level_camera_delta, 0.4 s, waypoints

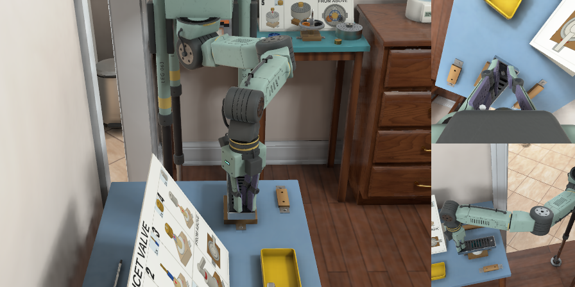R 52 764 1041, 0 100 0, -85 0 -53, 16. Base. Camera 1674, -1 51 86, 100 1 0

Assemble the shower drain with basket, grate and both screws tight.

R502500505500389500500 B500500500
